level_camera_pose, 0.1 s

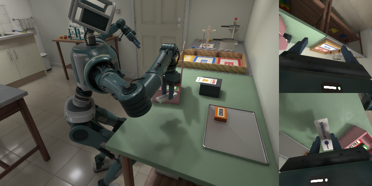R 114 393 680, 1 100 -1, -57 1 82, 34. L -21 302 1341, 62 79 0, 0 -1 100, 110. Base. Camera 1312, -2 48 88, 100 5 0
R529598420501600499443501582034 L495576585562579500500499600110 B500500500

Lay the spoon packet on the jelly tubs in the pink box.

R527596431500600500431500573033 L495575585
